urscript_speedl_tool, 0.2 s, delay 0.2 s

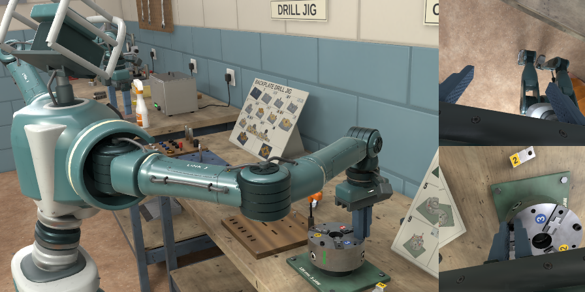R 276 521 929, 1 100 0, -89 1 -45, 9. L -334 316 1447, 0 100 0, 54 0 -84, 110. Base. Camera 628, -2 31 95, 100 7 0

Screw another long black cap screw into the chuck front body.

speedl(in_tool([0.001, 0.002, 0.000, 0.00, 0.01, 2.27]), a=5) # right
rq_move(255) # right
speedl(in_tool([0.000, 0.000, 0.000, 0.00, 0.00, 0.00]), a=5) # left
rq_move(0) # left
set_base([0.000, 0.000, 0.00])
